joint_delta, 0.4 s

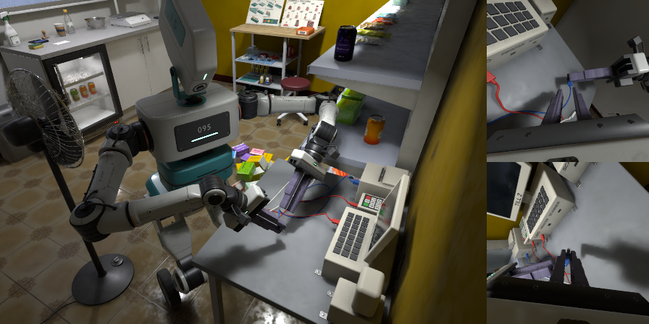R joints 80 34 -76 104 -93 55 86, 498 41 78, 22 68 -70, -22 -67 -71, 12. L joints 85 62 -79 114 -69 53 39, 466 102 100, 21 -71 -67, -21 -70 68, 25. Torso joints 245. Base. Camera 973 -397 745, -69 46 -56, 56 83 -2

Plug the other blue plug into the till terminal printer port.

R500500501500501500498488 L484478491489505464488500 B500500500
